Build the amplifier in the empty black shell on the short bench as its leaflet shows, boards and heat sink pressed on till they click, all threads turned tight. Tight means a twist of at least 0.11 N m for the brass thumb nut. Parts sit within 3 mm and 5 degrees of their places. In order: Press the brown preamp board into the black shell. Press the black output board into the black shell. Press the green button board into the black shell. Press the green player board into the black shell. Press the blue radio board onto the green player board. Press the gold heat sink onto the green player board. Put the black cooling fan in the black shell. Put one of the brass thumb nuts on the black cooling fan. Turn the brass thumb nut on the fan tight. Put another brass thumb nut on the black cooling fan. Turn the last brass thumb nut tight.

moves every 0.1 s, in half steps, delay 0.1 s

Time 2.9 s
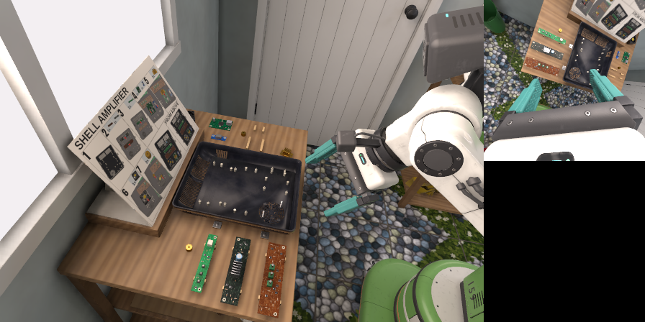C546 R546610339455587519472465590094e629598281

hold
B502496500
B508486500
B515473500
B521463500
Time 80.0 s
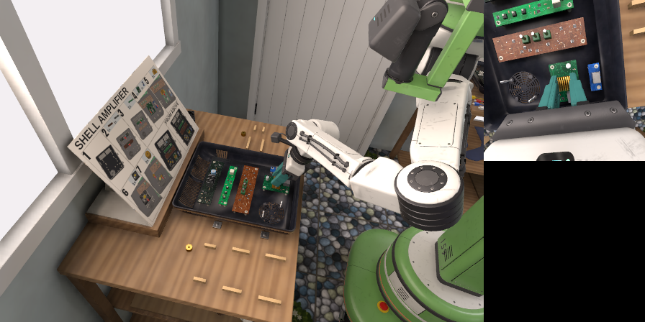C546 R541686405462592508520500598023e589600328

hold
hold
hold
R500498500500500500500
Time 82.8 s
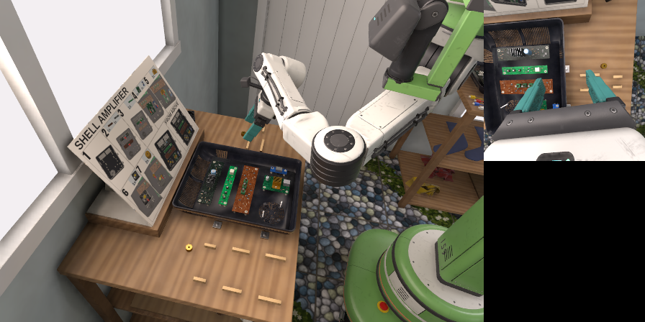C546 R514662441459591502505500600080e550605361

R437498583501492502500
R435498581501490504500
R432498578501490504500
R426498573501490504500
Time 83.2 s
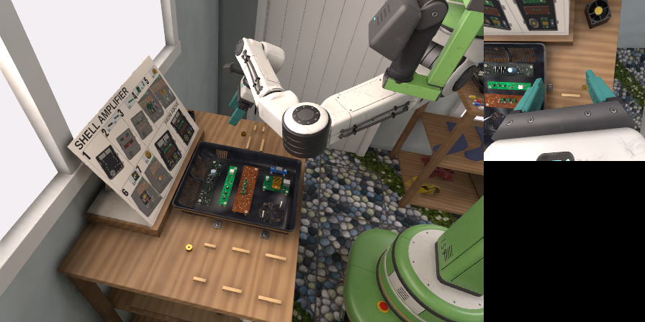C546 R501662459458591499498500600080e540605381

R420500567499490502500
R414498560499492502500
R409498555501492504500
R408498551501490504500
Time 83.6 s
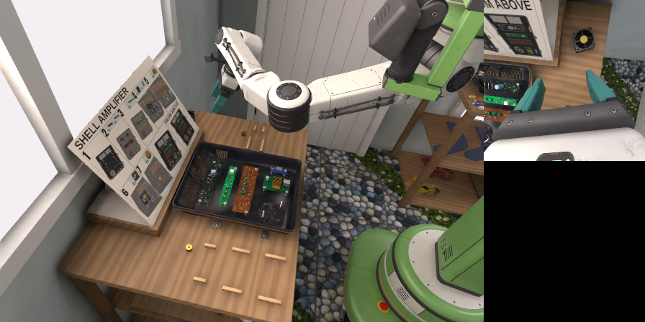C546 R483662473458590495491501600080e535604400

R411500548501490504500
R422504541501492504500
R434512532501494504500
R454524520
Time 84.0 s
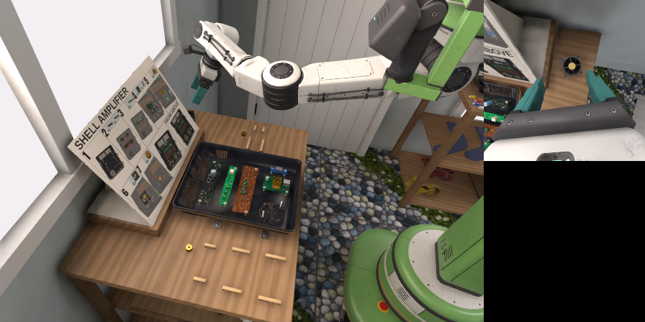C546 R466663483457590493484500599080e534603418

R470534512501498502500
R483540505
R492542502
R500540500
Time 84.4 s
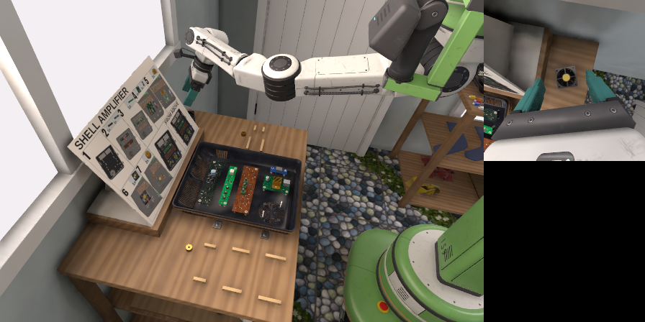C546 R461670486457590492482500598080e535606425

R501534498
R499522498
R500512500e501498502
R500506500
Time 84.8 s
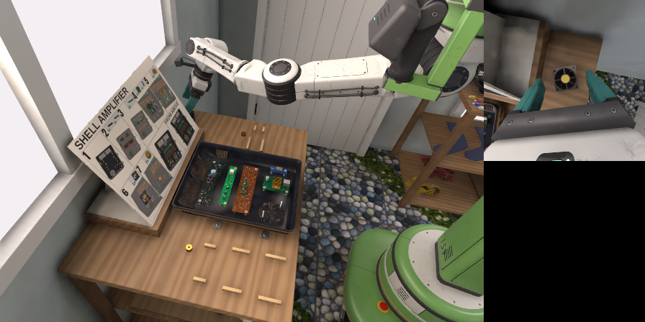C546 R461677486456590492482500598080e536608425

hold
hold
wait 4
R500506500500500500496
R498516499
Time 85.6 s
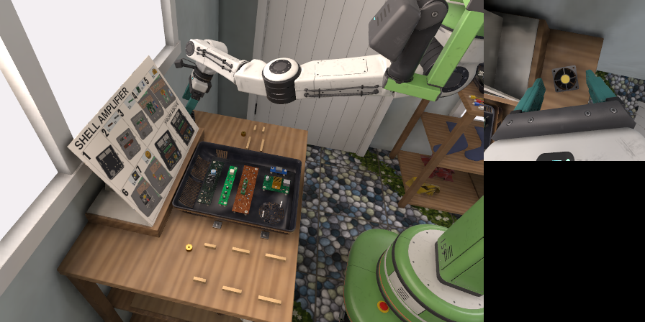C546 R460677485456590492482500598080e536608426

R496528499
R493538498
R493544498
R493544498499502502500
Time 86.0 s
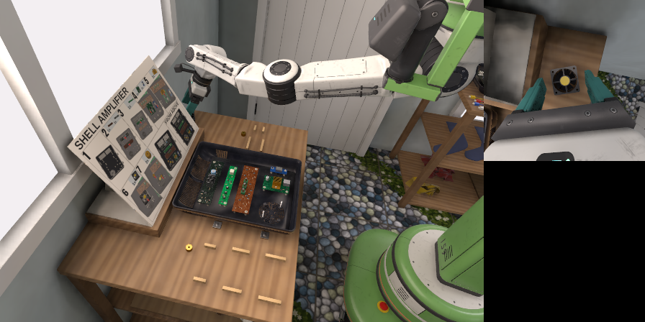C546 R459684485456590492482500598076e537612429

R498536499
R500526500
R500516500
R500510500
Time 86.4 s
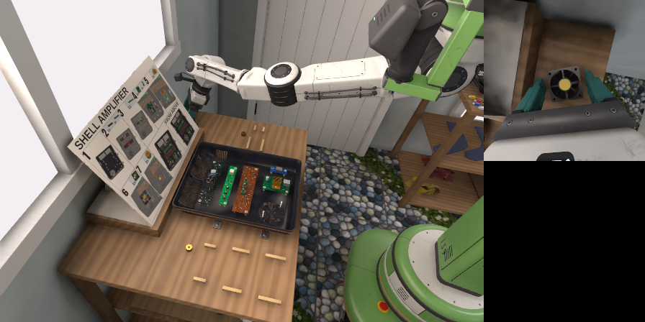C546 R459691485456589492483500599076e539614432

R500504500
hold
hold
R500498500500500500472
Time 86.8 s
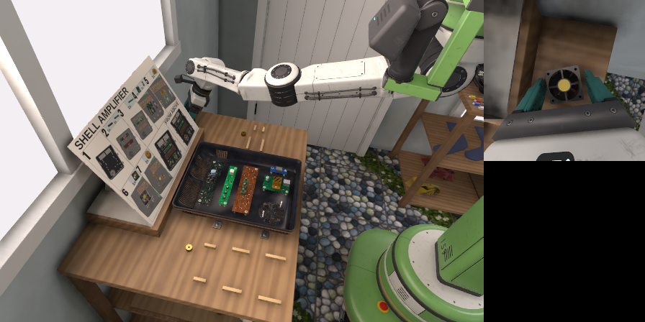C546 R459692485455589492483500599076e539615432

hold
hold
hold
hold
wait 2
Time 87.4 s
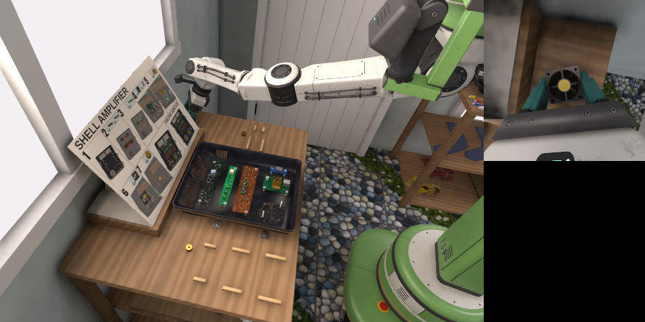C546 R459692485455589492483500599059e539615432

hold
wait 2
R500490500
R500480500
R500460500
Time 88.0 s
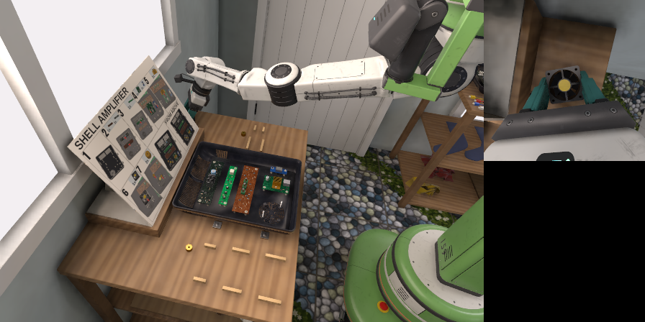C546 R459690485455589492483500599059e539614431

R502444499
R501426498
R507416494499502498500
R519420487499504498500e486462446
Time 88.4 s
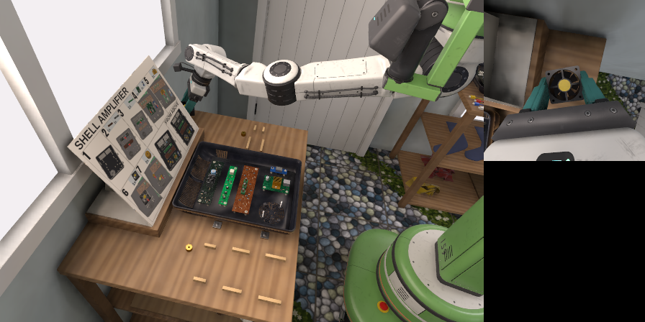C546 R459676485455589492484500599059e536608425

R535436476500506500500
R552456463500508500500
R568474451499508498500
R580488442499508498500
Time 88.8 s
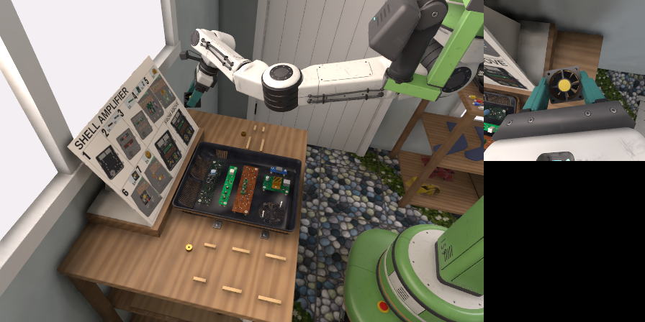C546 R469665477455589495489500599059e534605407

R589498437500508500500e516508396
R590500433500506500500e521506399
R586502428499506498500e528506402
R580502421499508498500e534506402
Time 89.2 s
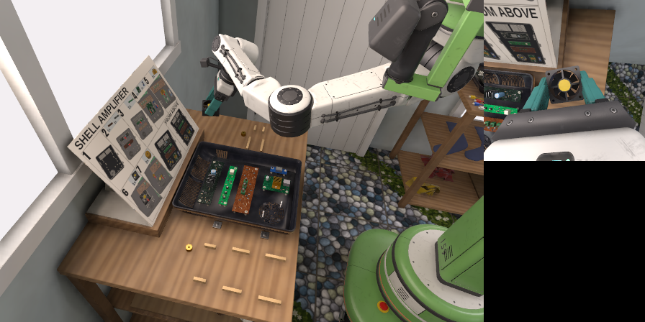C546 R488665463454589498495500600059e539607385

R573502417499508498500e540502401
R565502410499508498500
R559500404499508498500
R555500401499508498500
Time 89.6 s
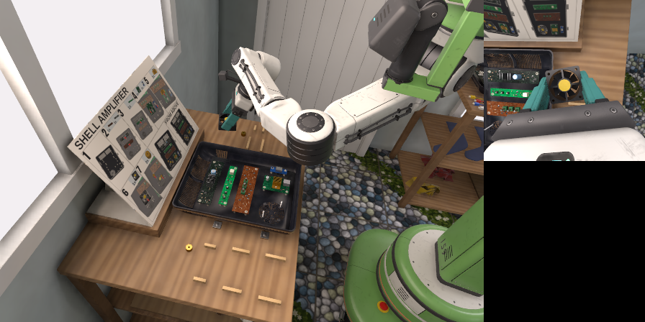C546 R502665444454589500501500600059e549607364

R554502399499508498500
R552500399500508500500
R553500401500508500500
R553500403499508498500
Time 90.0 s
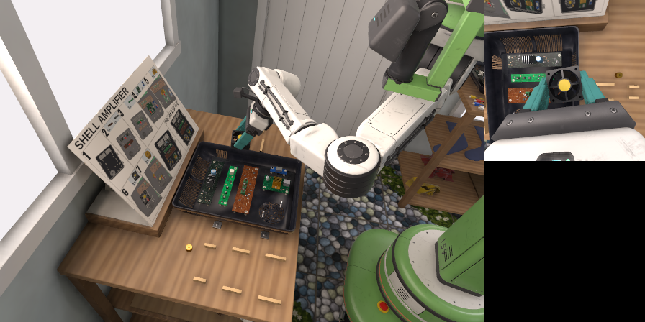C546 R513665423454589503507500600059e567604343

R551500402499508498500
R551500402500508500500
R553500401500506500500
R551500404500506500500
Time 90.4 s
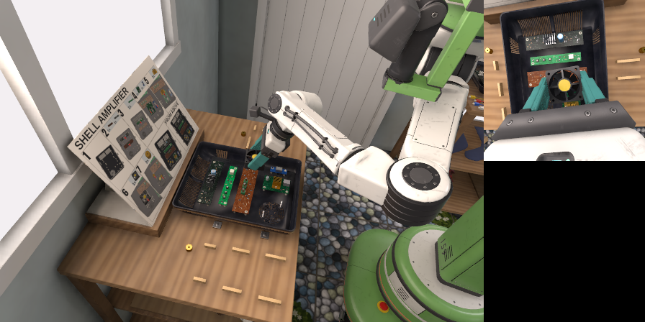C546 R524665402455589506512500599059e590599328

R550504406500508500500
R545514418502508499500
R538524432502506499500
R527536452500506500500
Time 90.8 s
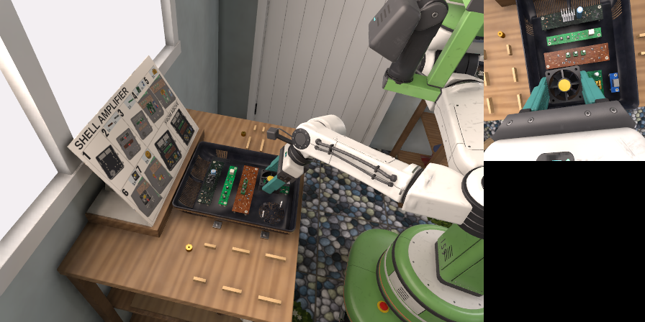C546 R533668385455589509518499598059e614593321

R519544468e539516498
R508544483499502498500e519528501
R503538495e505528503
R500526500e499518502
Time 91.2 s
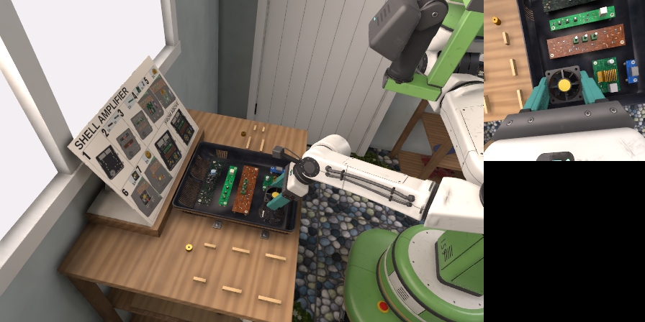C546 R536677380456589509520499598059e619598321

R501516502e498510501
R500506500
hold
hold
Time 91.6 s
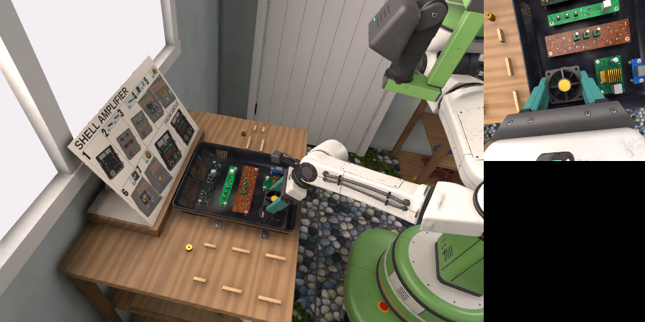C546 R536679380456589509520499598059e618599321

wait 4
R500502500
R500506500501500502500
R500508500
R500508500
R500510500
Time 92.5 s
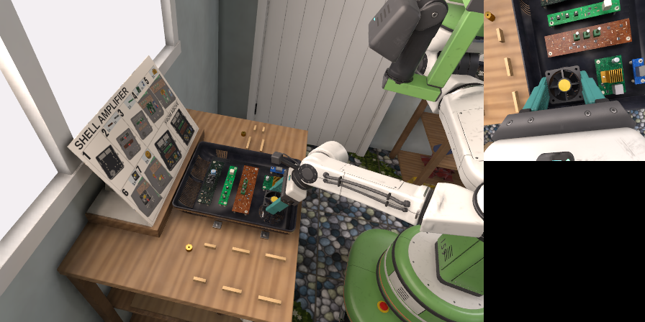C546 R536681380455589510520499598059e619601321

R500510500
R500510500
R500510500
R500510500
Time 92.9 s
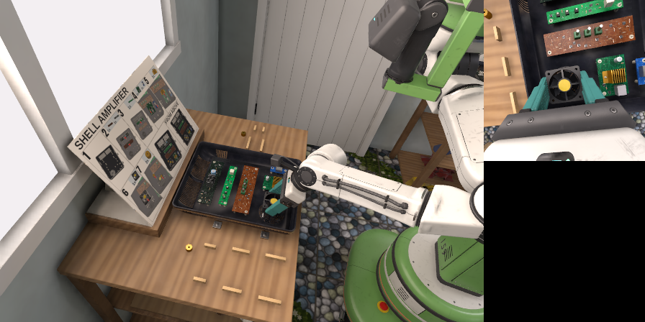C546 R536683380455589510520499598059e619602322

R500510500
R500510500
R500510500
R500510500
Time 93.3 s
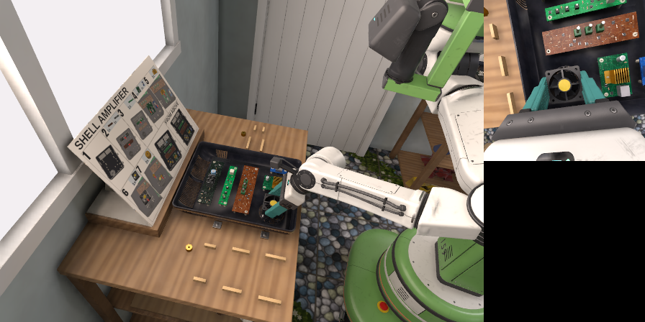C546 R536685380455589510520499598059e619603322

R500510500
R500510500
R500510500
R500510500
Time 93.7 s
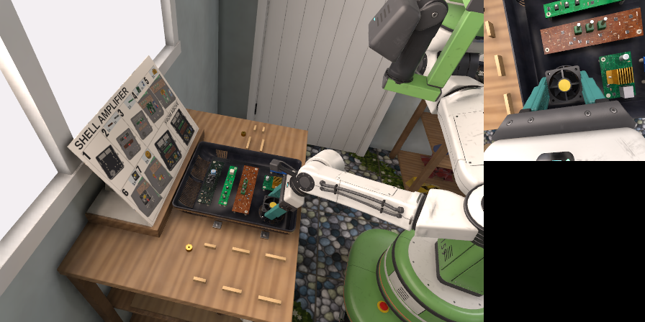C546 R536688380455589510520499598059e618605322

R500508500
R500510500
R500510500
R500508500
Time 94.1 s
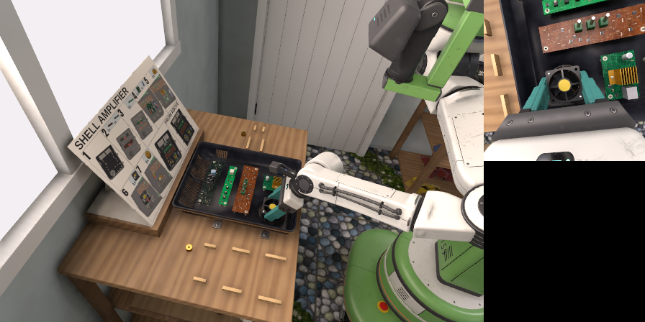C546 R536690380455589509520500598059e618606322

R500498500
hold
hold
R500500500
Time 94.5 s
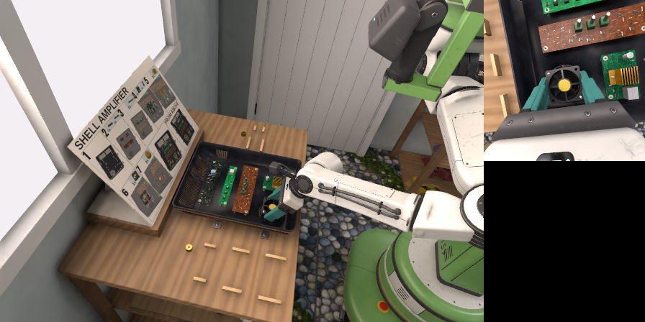C546 R536690380455589510520499598059e618606322

hold
hold
R500500500500500500510
R500500500500500500507
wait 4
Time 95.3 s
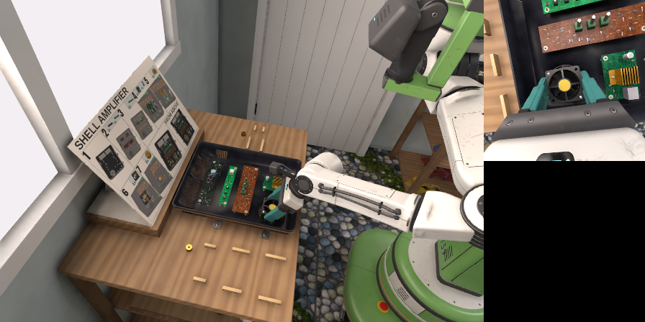C546 R536690380455589509520500598066e618606322

hold
hold
R501490502
R501480502
R501466502
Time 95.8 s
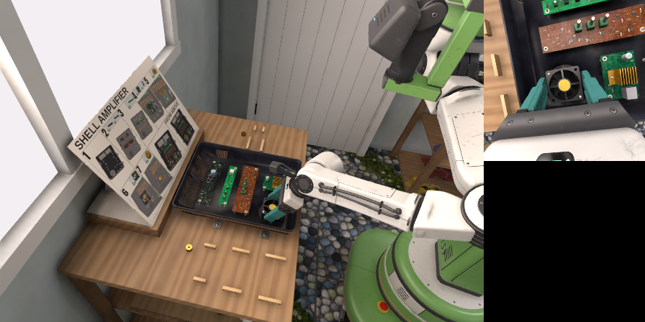C546 R536688381455589510520499598066e618604322

R499454504500502500500
R496444516500504500500
R494444531500506500474e477476500
R489454553499506498500
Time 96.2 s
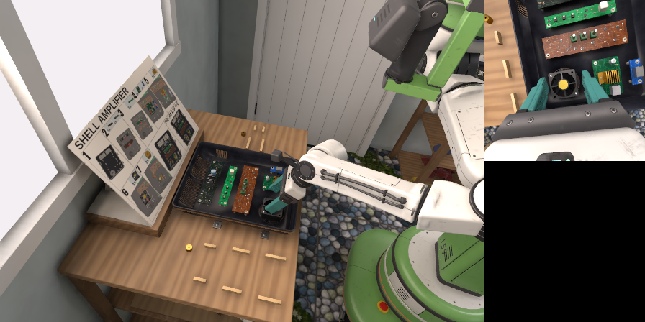C546 R535677384455589511522500598066e615598321

R485468570499506498500
R480484588498508499500
R478494599498508499500
R478498605499508498500e397542542
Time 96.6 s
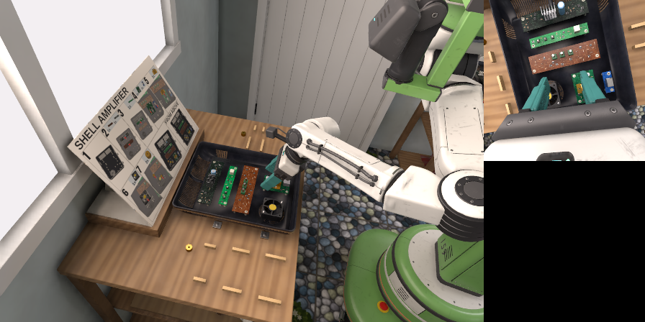C546 R531673402457590512527500596051e598601325

R478498605500508500500
R478500605500508500500
R477500608499510498500
R479500607499510498500
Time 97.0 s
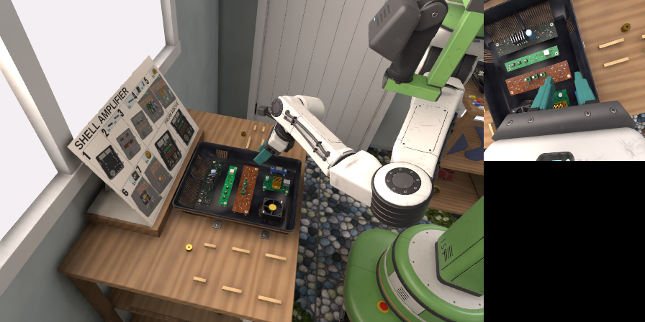C546 R526673424459590514533500594040e576608337

R479498607499508498500
R477498608499508498500
R477500608499508498500
R478500603500508500500e433518592
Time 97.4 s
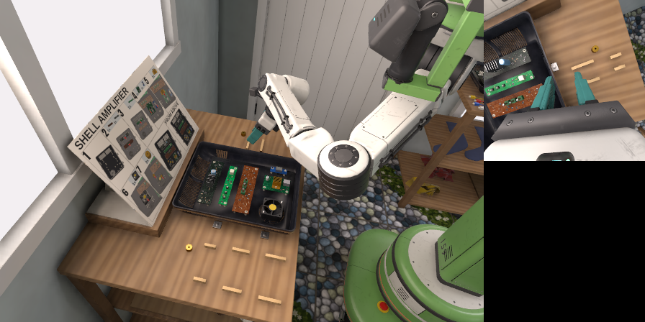C546 R521673447462591516539500592040e557611356

R480502598500508500500
R483506585500508500500
R487512568500506500500
R491516544500504500500
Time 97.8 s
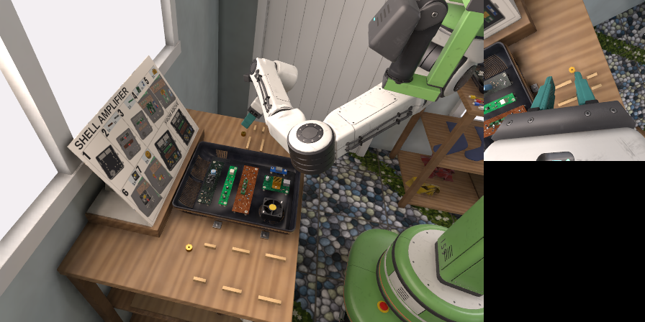C546 R518674465463591518544500590040e547614372

R495516526
R497514513
R499510504
hold
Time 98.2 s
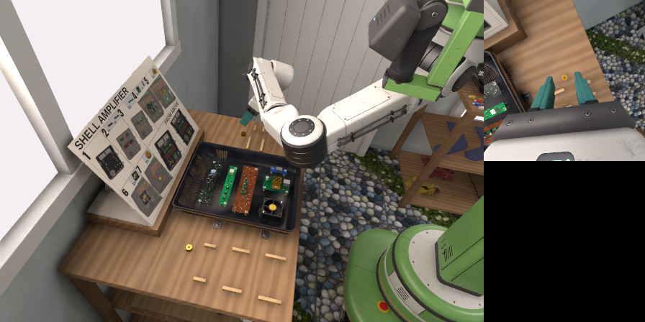C546 R517677469463591518545500589040e546616376

R499502498
R500500500
hold
hold
hold
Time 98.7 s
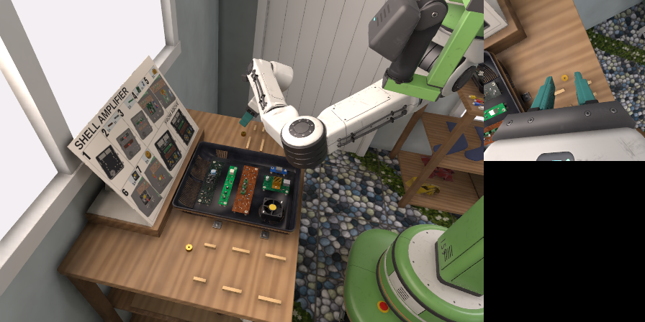C546 R517678469463591518545500589040e546616376

hold
R500504500497500495494
R500510500495500489500
R499520498491500480500
R499528498487500473500
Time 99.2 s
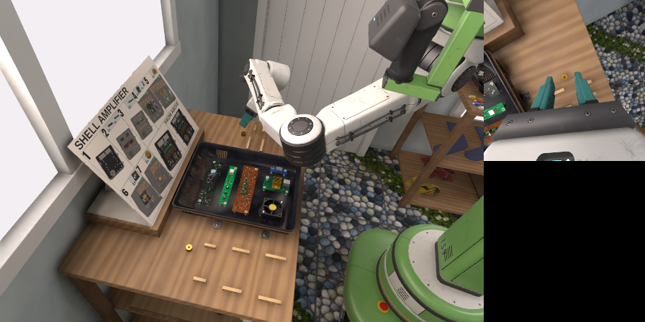C546 R517680468471595514545500590034e545616378

R499532498483500467500
R499536498482500463500
R499538498486500469500
R500536500490500478500
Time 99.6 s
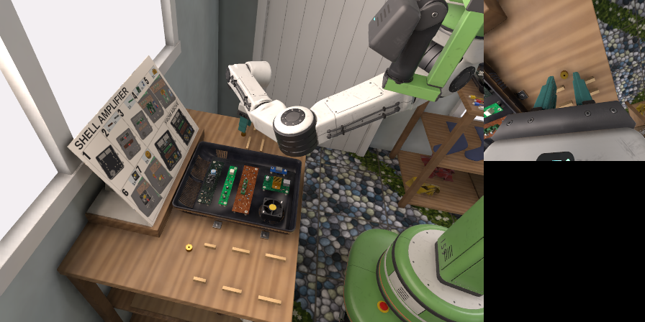C546 R516688468495600503545500589034e542617388

R501530498493500489500
R500526500
R500520500500500500500
R500512500500500500474
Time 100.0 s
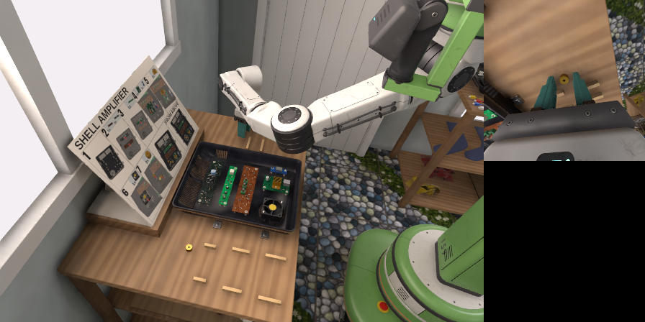C546 R516693468500600500545500589034e542620391

hold
hold
hold
hold
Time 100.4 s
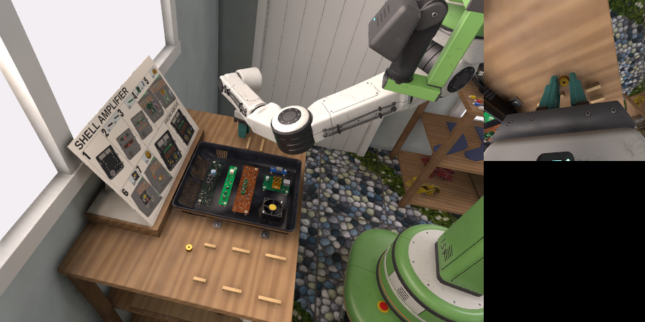C546 R516694468500600500545501589018e542620391

hold
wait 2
R500490500
R500480500
R500464500500496500500
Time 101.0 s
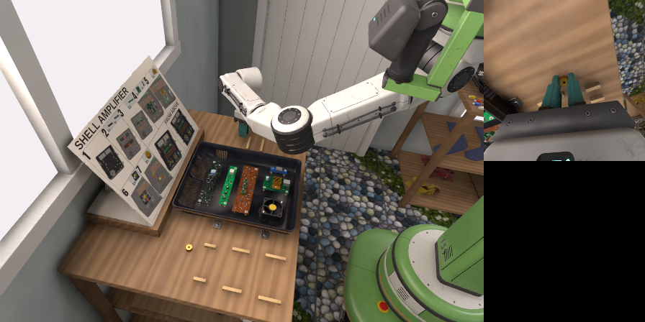C546 R516693468500600500545501589017e542619391

R500450500500488500500
R500436500500472500500
R502430499500456500500
R504436493500440500500e495478489
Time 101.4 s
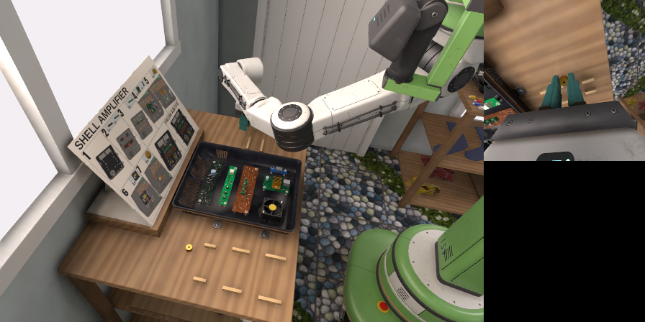C546 R516681468500600500531500595017e540615389

R504448484500426500500e500486484
R507460473500414500500e508500475
R514474465499408498500e516510465
R518486452499408498500
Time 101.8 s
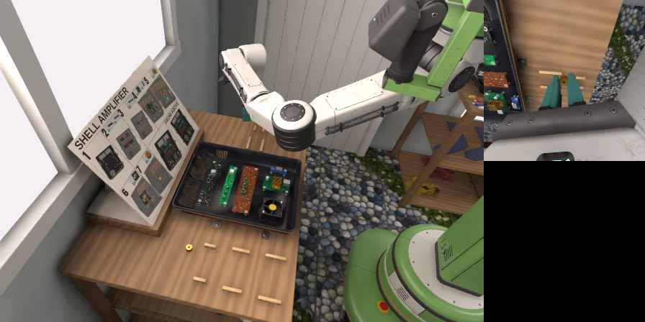C546 R518671464500600500475500597017e542614384

R518494443500408500500
R521498439500406500500
R521500439500406500500
R521500439500406500500e536516447
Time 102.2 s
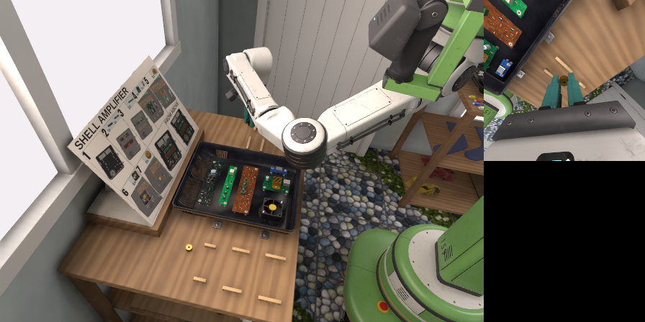C546 R522670452500600500420500559017e550621372

R521500439500408500500e531496444
R521498439499408498500e535500445
R521500439499406498500e536496447
R521500439499406498500e540500448
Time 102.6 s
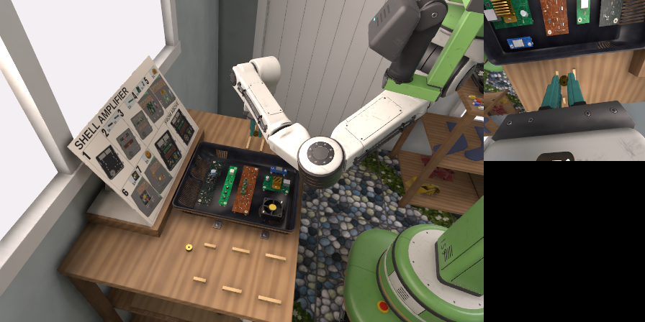C546 R526670439500600500400500495017e557621361

R521498439500408500500e542496448
R522500441500408500500e544494449
R522500441500408500500e547498452
R521498439499408498500e547492452
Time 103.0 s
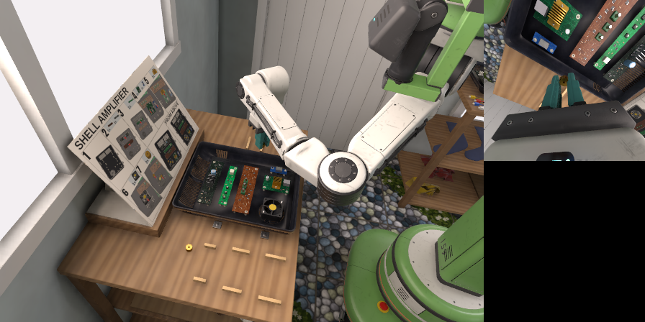C546 R531670426500600500426500433017e567620350

R521500439499408498500e550498456
R519498439500408500500e553500459
R521500439500408500500e555494459
R521498439499410498500e557500464
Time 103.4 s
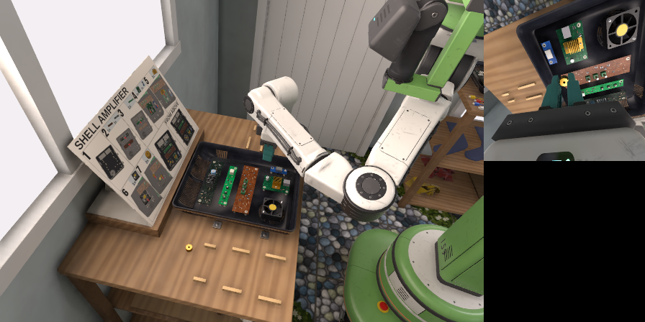C546 R535670413499600500484500401017e578620340

R522500441499410498500e560510470
R522500441500408500500e559494466
R521500439500408500500e560494470
R519500439500408500500e562508477
